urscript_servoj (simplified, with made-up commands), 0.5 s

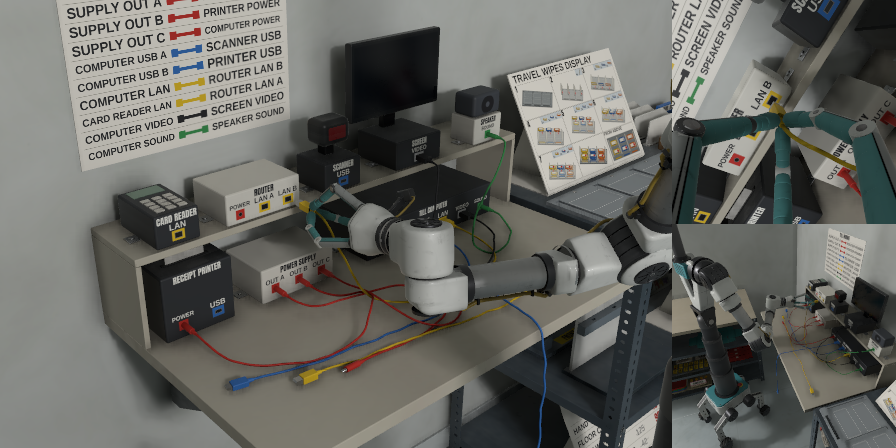R joints 10 31 -39 104 -50 -73 -97, 634 -324 1036, 84 -52 -17, -16 6 -98, 3, tips 0 -11 199, 7 1 200, -6 2 199. Torso joints 482. Base. Camera 107 860 1621, 35 -84 -42, -93 -38 -1
servoj([0.1693, 0.5363, -0.6817, 1.8238, -0.8668, -1.2719, -1.6920])
rq_move(250)
set_thumb([0.000, -0.011, 0.199])
set_index([0.007, 0.001, 0.200])
set_middle([-0.006, 0.002, 0.199])
set_torso([0.482])
set_base([0.000, 0.000, 0.0000])

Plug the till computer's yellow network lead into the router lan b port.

servoj([0.1915, 0.5426, -0.6725, 1.7984, -0.8413, -1.2469, -1.6957])
rq_move(255)
set_thumb([0.000, -0.007, 0.198])
set_index([0.000, -0.002, 0.197])
set_middle([0.001, 0.000, 0.196])
